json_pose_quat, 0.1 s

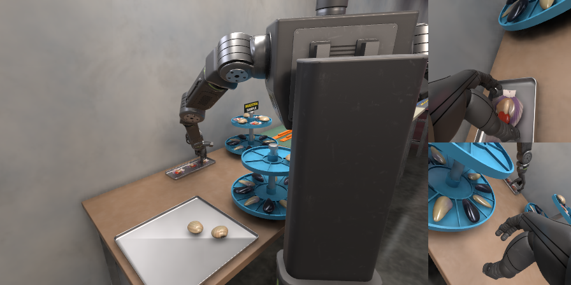R 352 -118 133, 0 0 -100, 43 90 0, 49, tips 13 9 104, 20 70 105, 5 70 105, -8 34 55, -18 33 50. L 600 394 21, 2 0 -100, -100 4 -2, 68, tips 12 1 105, 20 -80 105, 5 -80 105, -8 -34 55, -18 -33 50. Base. Camera -565 217 566, 93 9 -35, 8 -100 -5
{"right": {"position": [0.352, -0.118, 0.133], "rotation": [0.001, 0.219, 0.976, 0.000], "gripper": 0.049, "thumb": [0.013, 0.009, 0.104], "index": [0.020, 0.070, 0.105], "middle": [0.005, 0.070, 0.105], "ring": [-0.008, 0.034, 0.055], "little": [-0.018, 0.033, 0.050]}, "left": {"position": [0.600, 0.394, 0.021], "rotation": [0.008, -0.694, 0.720, -0.008], "gripper": 0.068, "thumb": [0.012, 0.001, 0.105], "index": [0.020, -0.080, 0.105], "middle": [0.005, -0.080, 0.105], "ring": [-0.008, -0.034, 0.055], "little": [-0.018, -0.033, 0.050]}, "base": [0.000, 0.000, 0.000]}

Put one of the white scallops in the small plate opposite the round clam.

{"right": {"position": [0.352, -0.118, 0.132], "rotation": [0.001, 0.219, 0.976, 0.001]}, "left": {"position": [0.600, 0.393, 0.019], "rotation": [0.007, -0.693, 0.720, -0.009], "gripper": 0.048, "thumb": [0.012, -0.010, 0.105], "index": [0.020, -0.068, 0.105], "middle": [0.005, -0.068, 0.105], "ring": [-0.009, -0.034, 0.055]}}
